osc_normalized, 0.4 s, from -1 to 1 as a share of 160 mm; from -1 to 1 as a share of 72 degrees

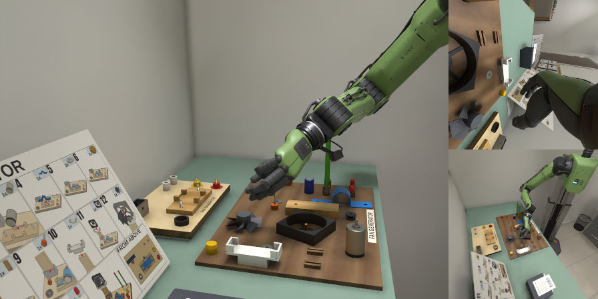R 477 -403 129, 48 -70 -53, 79 60 -7, 54, tips 15 12 125, 23 81 125, 7 81 125, -10 40 67. Base. Camera 1067 146 428, -65 -71 -27, -73 69 -3

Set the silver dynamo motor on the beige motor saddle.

[-0.091, 0.165, 0.019, -0.123, -0.011, 0.191, -0.13, 0.000, 0.000, 0.000, 0.000, 0.000, 0.000, 0.000, 0.000, 0.000, 0.000, 0.000, 0.000, 0.000, 0.000, 0.000]
